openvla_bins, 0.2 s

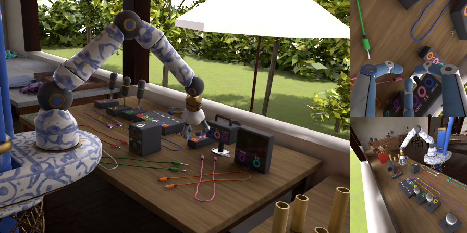R 71 76 1438, 0 75 66, 61 -53 60, 27, tips 0 -22 133, 19 11 133, -19 11 133. Base. Camera 1376, 5 -95 -31

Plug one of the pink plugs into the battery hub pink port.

143 143 123 141 161 157 49 128 128 128 128 128 128 128 128 128 128 128 128
